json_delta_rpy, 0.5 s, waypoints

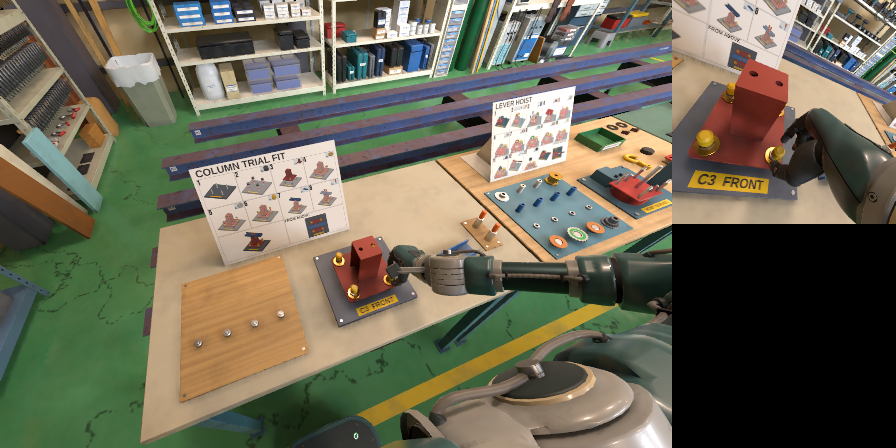R 406 -296 937, 8 19 -98, 97 -26 3, 19, tips 15 23 124, 15 71 125, 7 44 73, -10 40 65, -22 39 59. Base. Head -20 49. Camera 125 -32 1557, 61 -22 -76, -34 -94 0

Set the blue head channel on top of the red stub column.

{"arm": {"position": {"x": 0.3, "y": 0.2, "z": 25.5}, "grip": 0.21, "thumb": {"thumb_x": -0.2, "thumb_y": -0.1, "thumb_z": -0.1}, "index": {"index_x": 0.0, "index_y": -0.1, "index_z": 0.0}, "middle": {"middle_x": 0.0, "middle_y": 0.1, "middle_z": 0.3}, "ring": {"ring_x": -0.1, "ring_y": 0.3, "ring_z": 0.3}, "little": {"little_x": 0.2, "little_y": 0.2, "little_z": 0.4}}}
